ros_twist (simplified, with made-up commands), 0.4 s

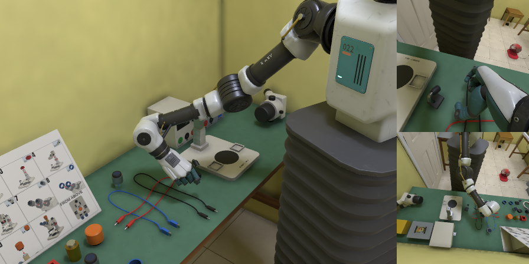R 292 -414 780, -38 -25 -89, -30 94 -14, 38, tips 15 10 113, 15 83 114, 6 44 74, -10 40 66, -22 39 60. Base. Camera 722 534 1570, -39 -77 -51, -88 47 -4

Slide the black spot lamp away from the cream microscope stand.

twist: {linear: {x: -0.008, y: -0.014, z: -0.011}, angular: {x: 0.01, y: 0.00, z: -0.01}}
gripper: {position: 0.033}
thumb: {thumb_x: 0.001, thumb_y: 0.011, thumb_z: -0.004}
index: {index_x: 0.003, index_y: -0.007, index_z: -0.001}
middle: {middle_x: 0.000, middle_y: 0.000, middle_z: 0.000}
ring: {ring_x: 0.000, ring_y: 0.000, ring_z: 0.000}
little: {little_x: 0.000, little_y: 0.000, little_z: 0.000}
cmd_vel: {linear: {x: 0.000, y: 0.000}, angular: {z: 0.000}}
